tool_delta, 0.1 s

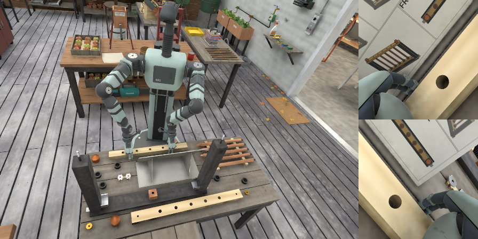R -180 1151 830, -7 97 22, 26 23 -94, 61, tips 13 3 105, 20 76 105, 5 76 105, -8 34 55. L 94 1152 903, -5 98 21, -25 -22 94, 60, tips 13 -3 105, 20 -76 106, 5 -76 105, -8 -34 55. Base. Camera 1814, 10 68 73, 99 -15 0

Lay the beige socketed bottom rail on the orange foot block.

R500500500500500500492t500505500i500493500m500493500r500500500 L500500500500500500491t500495500i500506500m500507500r500500500
